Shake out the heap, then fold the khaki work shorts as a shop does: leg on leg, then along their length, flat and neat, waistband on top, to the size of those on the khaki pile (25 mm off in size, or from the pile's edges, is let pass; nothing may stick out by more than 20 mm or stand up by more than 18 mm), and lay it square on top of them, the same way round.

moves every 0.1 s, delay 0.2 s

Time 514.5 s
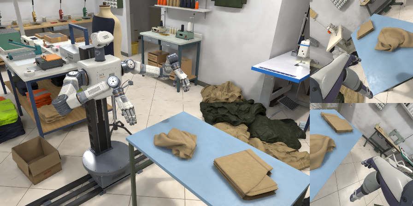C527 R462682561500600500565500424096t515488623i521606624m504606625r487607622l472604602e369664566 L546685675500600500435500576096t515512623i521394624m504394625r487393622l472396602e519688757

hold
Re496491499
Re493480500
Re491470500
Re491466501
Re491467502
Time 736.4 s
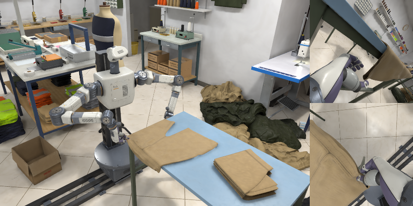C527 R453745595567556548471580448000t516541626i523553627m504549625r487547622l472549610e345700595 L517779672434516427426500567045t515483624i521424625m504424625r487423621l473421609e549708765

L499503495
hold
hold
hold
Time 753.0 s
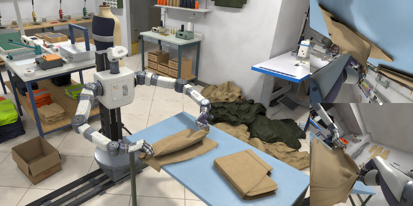C527 R494732544579561494561423518000t515541625i523553627m504550626r487548622l472549610e379712590 L586725594527500404579442522000t516459625i523446627m503455625r487453621l473451609e553699716

R502506495504503500500 L509511493503498502500e494508485
R502509494505504500500 L511514492504497503500e492510481
R503510493506505501500 L513518491505496503500
R504512493506506501500 L514518489506495503500
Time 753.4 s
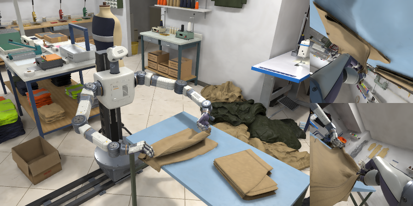C527 R495733543578562494562423512000t515542625i523553627m504550626r487548622l472549610e380712591 L588728592528503404580444522000t516459625i523446627m503455625r487453621l473451609e551700712

R503512492506506501500 L514518489506493502500
R502512492506505501500 L513515491506493501500
R502510493505505501500 L511513493506493500500
R502508495503504501500 L509509494505494500500
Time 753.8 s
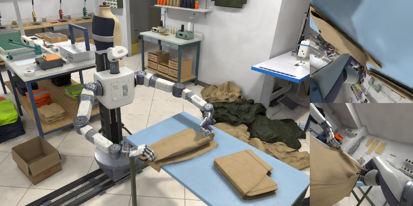C527 R496738540577563494563423502000t515542625i523553627m504550626r487548622l472549610e382714591 L593735588534511407580445523000t516459624i523446627m503455625r487453621l473451609e547703702

R501506496502503500500 L508507496504495499500
R500503497
hold
hold
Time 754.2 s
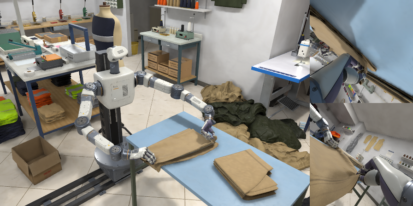C527 R497741539577564494564423496000t515542625i523553627m504551627r487548622l472549610e384715592 L596739586540517410579444525000t516458624i523446627m503454625r487453621l473451609e543703695

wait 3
Rt504534483i496480491m501490494r500501500l500502500 Lt503469484i496521491m502506496r500498500l499498500
Rt502515493i498495498m500500497r500507500l499508501 Lt501487493i497508496m501496499r500492501l499493501
Rt500493498i499508499m500514500r499517500l499520501 Lt500508499i499492499m501483500r499485501l499482501
R499500499t500484500i499513500r500514500l500521500 L502499500500500500500t499516500i499487499r500480501l500482500
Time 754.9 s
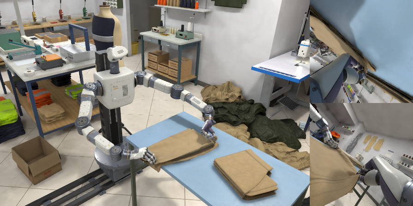C527 R497741539577564494564423496000t515542625i523553627m504551627r487549622l472550609e384716592 L596739586540517410579444525000t516458624i523446627m503454625r487452621l472450609e543702694

Rt501482500i498516500m501514499r501508499l501513499 Lt499519501i499485499m501485500r500487500
R500500500i499510499m500507499r501506499 L499500499t499512501i499491498m502486500l501494499
Rt500496500i499502499m500503499l501500499 Lt500504500i499495498m502488500
Rr500504500 Li500499499r500500499
